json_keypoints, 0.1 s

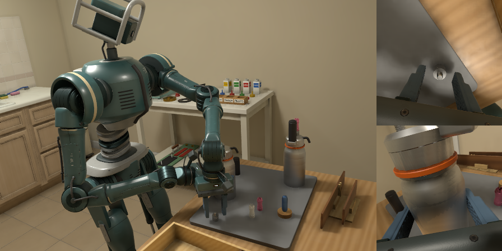R 450 34 104, 65 74 -16, 75 -66 0, 74. L 482 -112 44, -1 -2 -100, -75 -66 3, 44. Base. Camera 909 -864 631, -52 79 -32, 85 53 -9
{"right": {"points": [372.0, -55.1, 123.0, 415.1, 64.9, 103.4, 485.8, 2.4, 103.7]}, "left": {"points": [483.3, -109.1, 163.5, 457.5, -133.0, 44.4, 505.6, -90.4, 42.7]}, "base": [0.0, 0.0, 0.000]}

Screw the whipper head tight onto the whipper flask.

{"right": {"points": [371.6, -54.6, 122.1, 417.9, 62.5, 102.7, 482.1, 5.8, 103.0]}, "left": {"points": [482.9, -109.9, 155.0, 459.1, -131.8, 35.5, 504.5, -92.1, 34.4]}, "base": [-0.1, 0.0, 0.000]}
